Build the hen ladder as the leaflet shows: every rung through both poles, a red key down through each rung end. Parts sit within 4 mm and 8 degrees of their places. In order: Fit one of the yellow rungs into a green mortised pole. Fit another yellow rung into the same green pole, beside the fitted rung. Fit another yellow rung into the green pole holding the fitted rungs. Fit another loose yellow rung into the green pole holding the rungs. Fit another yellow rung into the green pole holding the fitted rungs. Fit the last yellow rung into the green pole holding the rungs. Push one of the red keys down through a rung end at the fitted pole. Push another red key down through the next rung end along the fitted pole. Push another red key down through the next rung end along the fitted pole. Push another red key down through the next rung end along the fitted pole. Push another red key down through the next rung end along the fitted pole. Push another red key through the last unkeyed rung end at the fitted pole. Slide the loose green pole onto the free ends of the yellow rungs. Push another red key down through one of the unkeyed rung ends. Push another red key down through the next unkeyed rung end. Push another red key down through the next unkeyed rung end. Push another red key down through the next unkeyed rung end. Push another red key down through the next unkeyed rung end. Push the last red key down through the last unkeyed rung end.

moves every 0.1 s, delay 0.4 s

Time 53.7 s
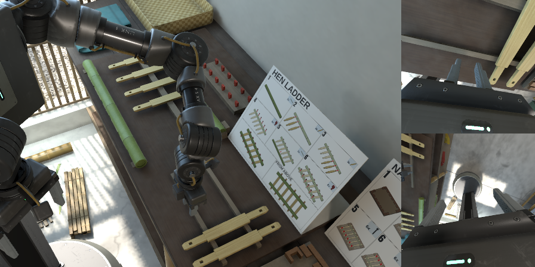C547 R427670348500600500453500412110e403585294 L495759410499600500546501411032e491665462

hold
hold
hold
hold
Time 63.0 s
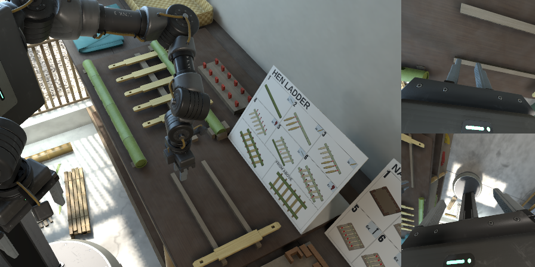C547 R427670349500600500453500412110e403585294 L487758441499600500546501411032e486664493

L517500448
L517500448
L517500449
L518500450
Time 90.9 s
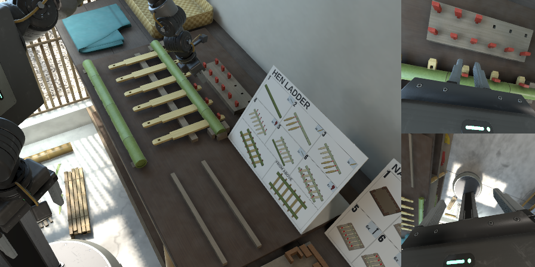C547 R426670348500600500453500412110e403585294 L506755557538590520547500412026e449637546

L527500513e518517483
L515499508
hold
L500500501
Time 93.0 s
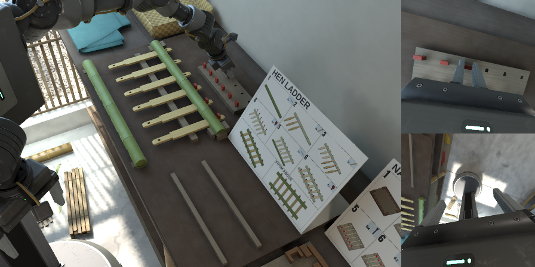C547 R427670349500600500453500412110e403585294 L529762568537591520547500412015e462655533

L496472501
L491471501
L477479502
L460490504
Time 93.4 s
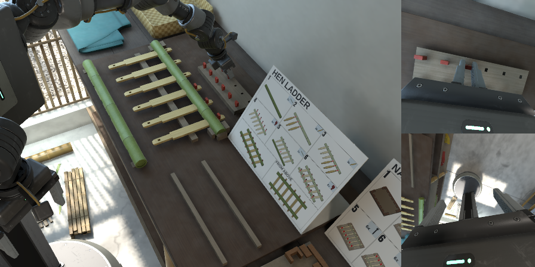C547 R427670349500600500453500412110e403585294 L529759568537591520547500412015e461652535

L447500506
L443505507
L443507507
L445509506
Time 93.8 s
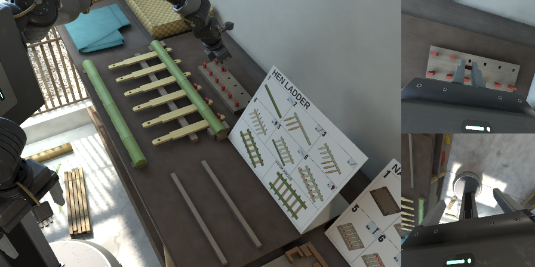C547 R427670348500600500453500412110e403585294 L520750569537591520547501412015e453641543

L452510505
L462509504
L477506503
L490503501
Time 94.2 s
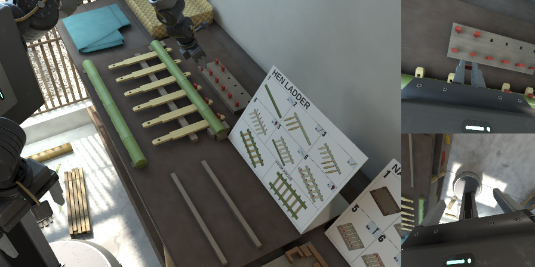C547 R427670349500600500453500412110e403585294 L497753572537591520547500412015e445633548

hold
hold
hold
hold
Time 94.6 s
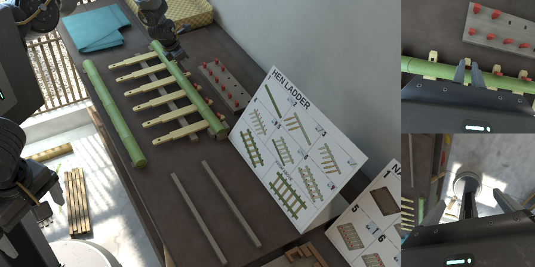C547 R427670349500600500453500412110e403585294 L486755573537591520547500412015e444632549

L499502499
L499505498
L499508498
L500510500
L500513500
L500514500
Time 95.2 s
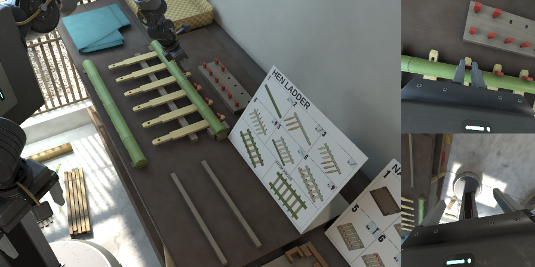C547 R427670349500600500453500412110e403585294 L486756572537591520547500412015e444633549

L499510500
hold
hold
hold
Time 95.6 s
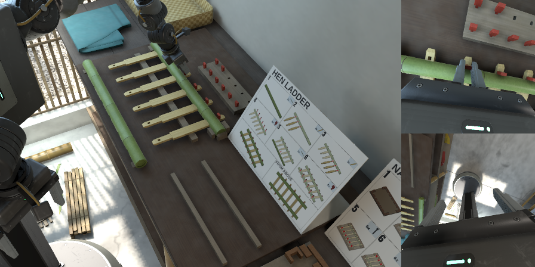C547 R427670349500600500453500412110e403585294 L486761572537591520547500412015e447637547

L500501499500500500511
hold
hold
hold
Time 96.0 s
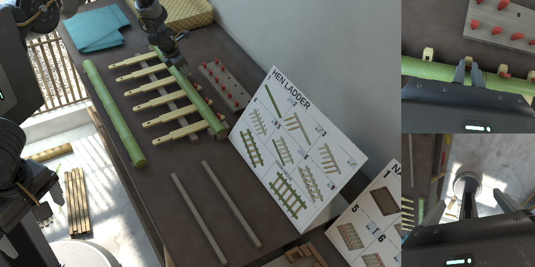C547 R427670348500600500453500412110e403585294 L486762572537591520547500412015e447638547

L500498500
L500488500
L503478501
L516478503
L532486505
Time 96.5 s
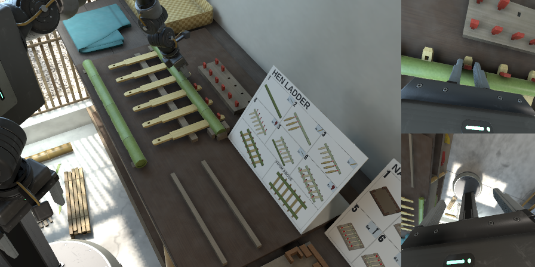C547 R427670349500600500453500412110e403585294 L486763572537591520547500412026e447638547

L546494508
L554500509
L557503510
L555502509
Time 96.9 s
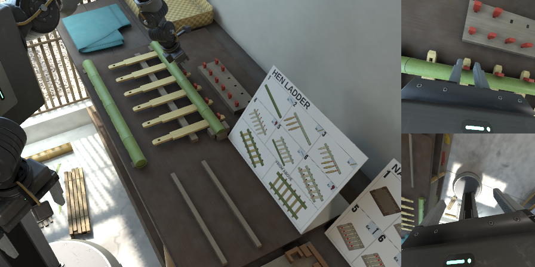C547 R427670349500600500453500412110e403585294 L488756573538591520547500412026e445633549

L544500508
L531500505
L517499503
hold
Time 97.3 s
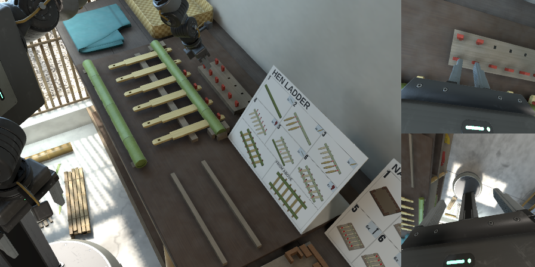C547 R427670349500600500453500412110e403585294 L512755577537591519547500412026e453644543

hold
hold
hold
L500509500
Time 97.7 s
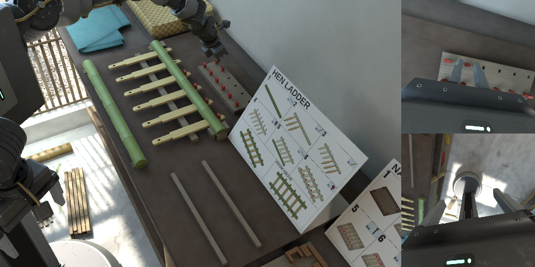C547 R427670348500600500453500412110e403585294 L523755579537591520547500412026e457650538

L500516500
L500518499
L499512500e505511493
L499507500
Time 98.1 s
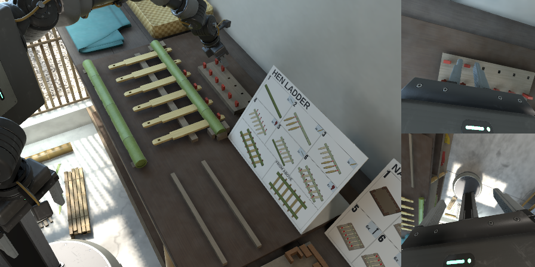C547 R427670349500600500453500412110e403585294 L523756579537591520547500412026e458651538

hold
hold
L500499499500500500474
hold
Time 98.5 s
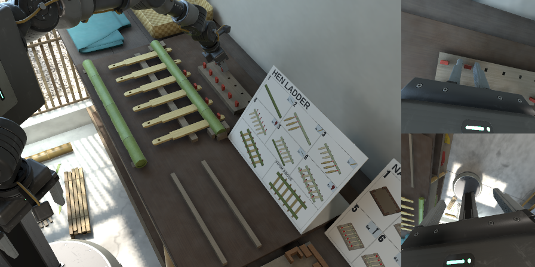C547 R427670349500600500453500412110e403585294 L523762579537591520547500412026e459656535

hold
L500500500
L500498500
L500487500
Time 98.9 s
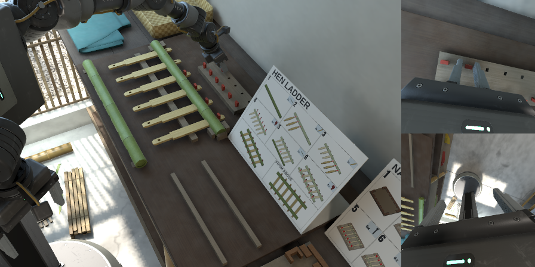C547 R427670348500600500453500412110e403585294 L523762579537591520547500412022e460657535

L499475500
L495471502
L489475503
L474484507
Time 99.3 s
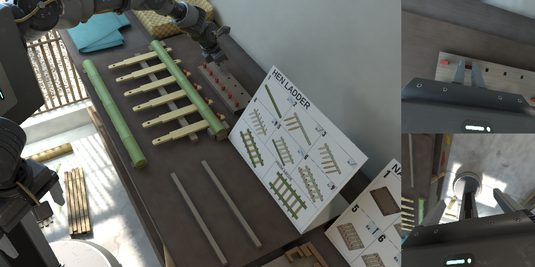C547 R427670349500600500453500412110e403585294 L523762579537591520547500412015e459655536

L460494512
L450500515
L449503515
L448504515
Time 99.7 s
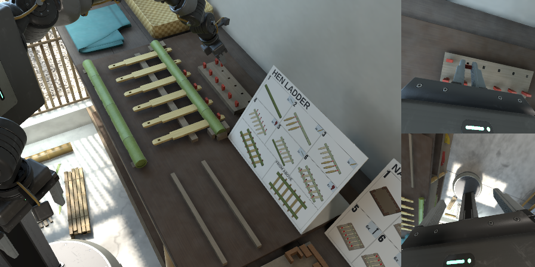C547 R427670348500600500453500412110e403585294 L520751580538590520547500412015e454643542

L450506514
L452508514
L455509513
L463508511
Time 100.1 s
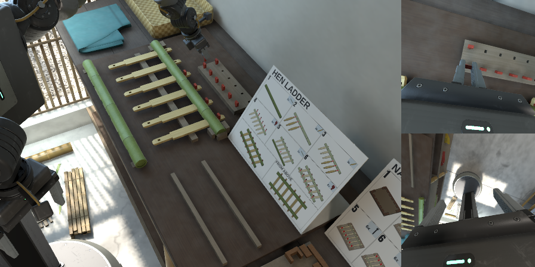C547 R427670349500600500453500412110e403585294 L500751586537591520547500412015e446636548

L473506508
L485503504
hold
hold
